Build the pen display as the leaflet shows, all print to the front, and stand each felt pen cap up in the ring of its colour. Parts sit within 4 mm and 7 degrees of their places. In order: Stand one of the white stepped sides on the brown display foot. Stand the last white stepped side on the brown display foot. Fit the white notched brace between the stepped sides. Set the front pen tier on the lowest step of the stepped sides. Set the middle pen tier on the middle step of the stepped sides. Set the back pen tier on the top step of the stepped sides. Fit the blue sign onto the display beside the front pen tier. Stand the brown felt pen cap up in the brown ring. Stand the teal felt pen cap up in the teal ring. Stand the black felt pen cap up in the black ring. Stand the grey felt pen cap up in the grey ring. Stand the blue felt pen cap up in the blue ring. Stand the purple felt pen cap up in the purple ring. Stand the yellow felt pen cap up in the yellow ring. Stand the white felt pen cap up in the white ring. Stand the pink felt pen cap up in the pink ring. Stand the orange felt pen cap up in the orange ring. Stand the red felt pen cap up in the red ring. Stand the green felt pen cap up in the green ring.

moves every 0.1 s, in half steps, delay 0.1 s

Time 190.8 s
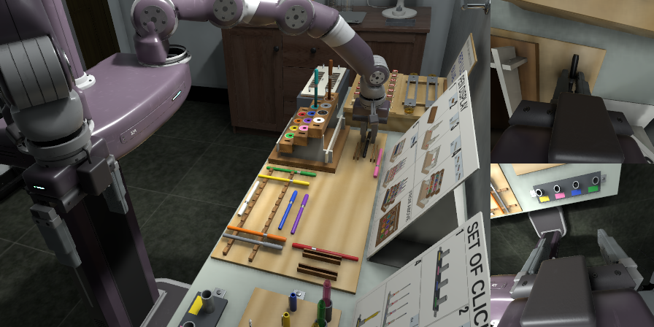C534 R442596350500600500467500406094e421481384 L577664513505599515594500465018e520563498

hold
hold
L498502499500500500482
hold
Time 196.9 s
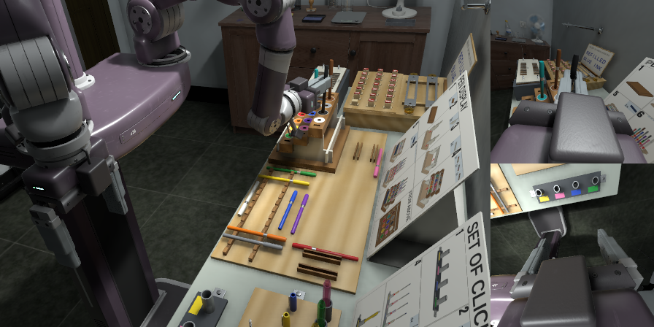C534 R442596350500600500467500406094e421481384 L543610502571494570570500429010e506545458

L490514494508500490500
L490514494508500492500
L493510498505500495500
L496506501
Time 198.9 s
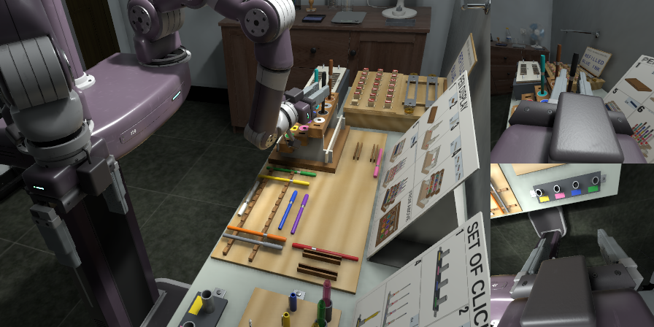C534 R442596350500600500467500406094e421481384 L540613500571486569570501428023e505553455

L471526429519546524500
L483520453513536519500
L495508483e481502507
L500502500e475494521
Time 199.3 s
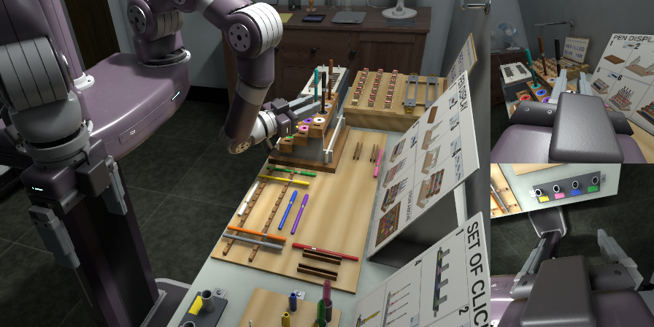C534 R441596350500600500467500406094e421481384 L534618487587491548549516414023e498558447

Le471492522
Le471492524
Re499500502 Le469492525
L498498501500500500493e469494525
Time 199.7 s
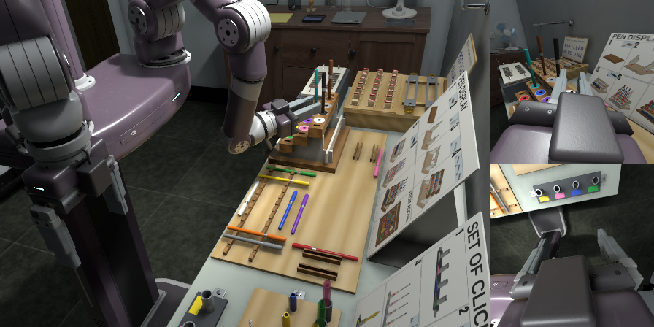C534 R442596350499600501467500406094e420481384 L535618487588491547548517414023e493556451

Re503496495 L492510477505516511500e468492513
L481528443511540528500
L470540417514554544500
L462548409512554553500
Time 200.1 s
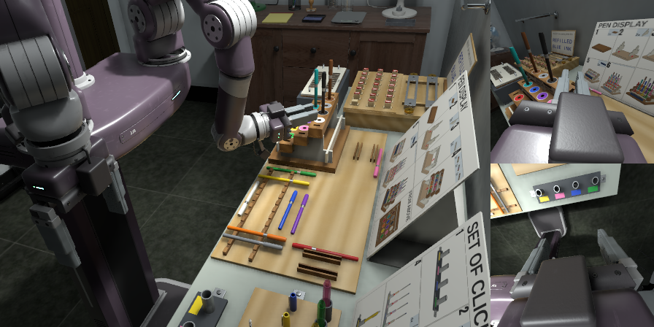C534 R442596350500600500467500406094e421481383 L532622479595501530529527408016e486555453

L459550407507550558500
L455552408502546562500
L451552407494540566500
L447552408489534569500
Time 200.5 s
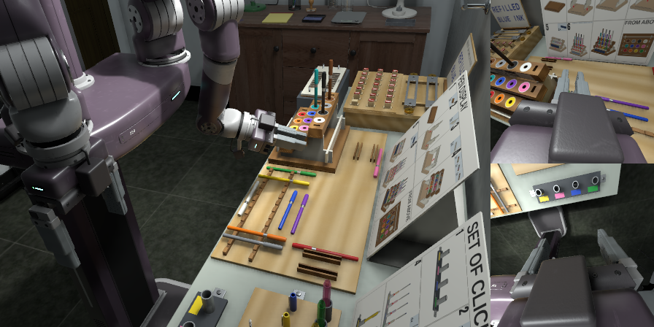C534 R442596350500600500467500406094e421481383 L523633459591541497483532407016e481544449

L445548409488524573500
L442546412489516575500
L436544413491510577500
L432540414492504581500
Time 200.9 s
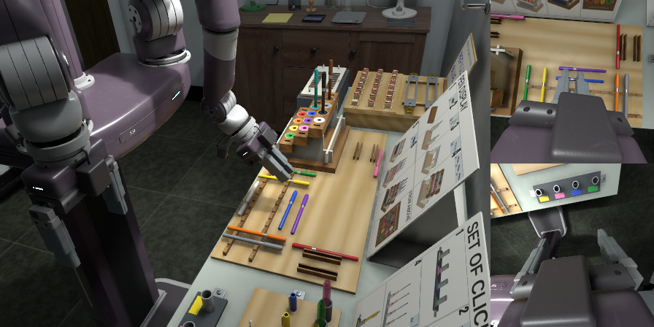C534 R442596350500600500467500406094e421481383 L514642442564575481460512409016e480530448

L435536418503498576500
L437532426517496566500
Re500498500 L439526431527496557500e485526465
L437522434534496549500e484542457
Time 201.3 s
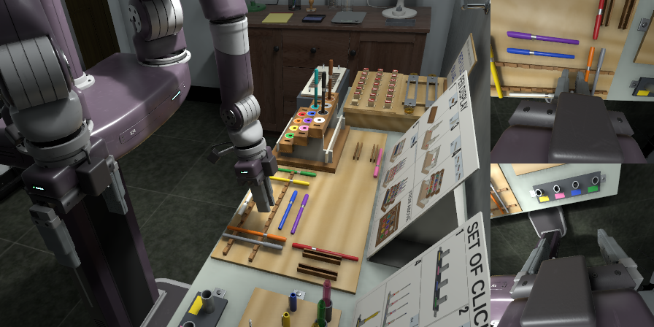C534 R442596350500600500467500406094e421481383 L499651423514598486460493409016e480526444

L441520439530496542500
L452520453522494536500
L470514473512494524500
L487508489
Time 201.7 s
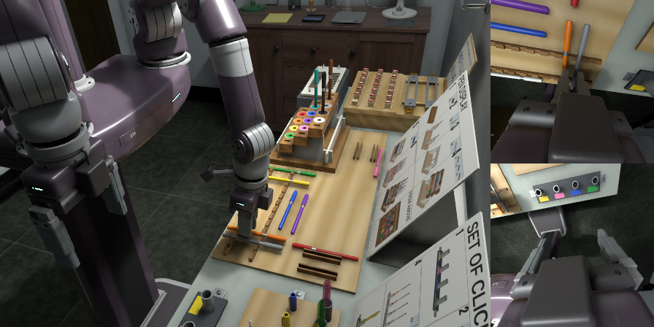C534 R441596349500600500467500406094e420481384 L489656412486599506464501407016e478536435

hold
hold
hold
L499498502
